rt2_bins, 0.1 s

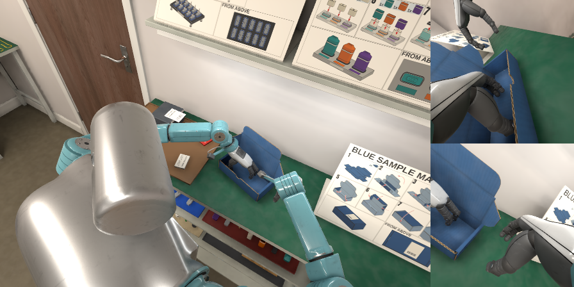R 546 -128 932, -4 14 -99, 100 -2 -4, 63, tips 15 8 125, 21 86 126, 4 86 125. L 554 68 847, 7 1 -100, -39 92 -2, 71, tips 14 -3 124, 21 -89 125, 4 -89 125. Base. Camera 17 -292 1741, 48 46 -75, 72 -69 3

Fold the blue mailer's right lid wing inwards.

0 128 128 128 128 128 128 88 128 128 128 128 128 128 128 128 128 128 128 128 128 128 128 104 128 128 128 128 128 128 128 128 128 128 128 128
